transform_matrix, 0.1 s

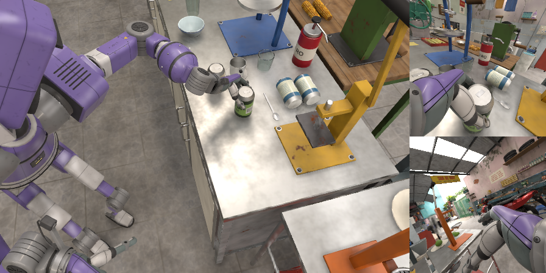R 533 -85 1047, 55 73 -41, 83 -46 31, 96, tips 15 -12 123, 21 106 124, 4 106 125, -13 107 122. L 485 557 900, 66 12 -74, 18 -98 0, 57, tips 15 -5 125, 21 -76 125, 4 -79 125, -13 -76 121. Camera 703 -108 1694, -28 47 -84, 86 51 0
right matrix: -0.035 0.832 0.554 0.533 0.507 -0.463 0.727 -0.085 0.861 0.306 -0.406 1.047; gripper: 0.096; thumb: 0.015 -0.012 0.123; index: 0.021 0.106 0.124; middle: 0.004 0.106 0.125; ring: -0.013 0.107 0.122
left matrix: 0.730 0.176 0.660 0.485 0.134 -0.984 0.115 0.557 0.670 0.004 -0.742 0.900; gripper: 0.057; thumb: 0.015 -0.005 0.125; index: 0.021 -0.076 0.125; middle: 0.004 -0.079 0.125; ring: -0.013 -0.076 0.121

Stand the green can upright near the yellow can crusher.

right matrix: -0.035 0.832 0.554 0.533 0.507 -0.463 0.727 -0.085 0.861 0.306 -0.405 1.047
left matrix: 0.735 0.133 0.665 0.494 0.101 -0.991 0.086 0.546 0.670 0.004 -0.742 0.926; gripper: 0.043; thumb: 0.016 -0.035 0.121; index: 0.020 -0.058 0.121; middle: 0.004 -0.070 0.123; ring: -0.012 -0.072 0.121
